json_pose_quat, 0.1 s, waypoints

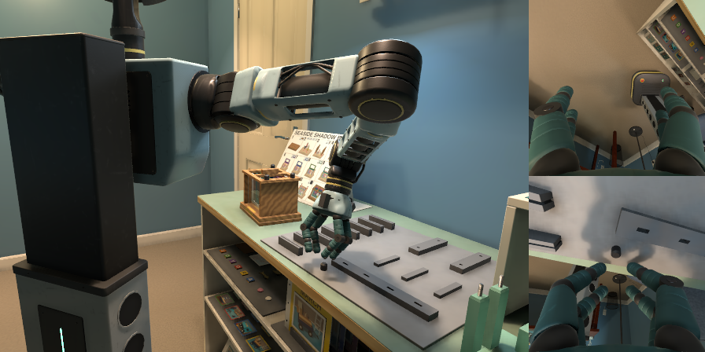R 174 -392 880, -35 15 -93, -40 -92 0, 26, tips 19 -21 131, 19 21 131, -19 21 131, -19 -21 131. L 385 421 1133, 0 0 -100, 0 -100 0, 112, tips 19 66 131, 19 -66 131, -19 -66 131, -19 66 131. Base. Camera -537 -507 1203, 92 33 -21, 34 -94 2
{"right": {"position": [0.174, -0.392, 0.880], "rotation": [0.038, -0.961, 0.199, 0.188], "gripper": 0.026, "thumb": [0.019, -0.021, 0.131], "index": [0.019, 0.021, 0.131], "middle": [-0.019, 0.021, 0.131], "ring": [-0.019, -0.021, 0.131]}, "left": {"position": [0.385, 0.421, 1.133], "rotation": [0.000, 1.000, 0.000, -0.001], "gripper": 0.112, "thumb": [0.019, 0.066, 0.131], "index": [0.019, -0.066, 0.131], "middle": [-0.019, -0.066, 0.131], "ring": [-0.019, 0.066, 0.131]}, "base": [0.000, 0.000, 0.000]}

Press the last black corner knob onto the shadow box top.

{"right": {"position": [0.174, -0.393, 0.866], "rotation": [0.038, -0.962, 0.198, 0.187], "middle": [-0.019, 0.020, 0.131], "ring": [-0.019, -0.020, 0.131]}, "left": {"position": [0.385, 0.422, 1.133]}, "base": [0.000, -0.001, 0.000]}
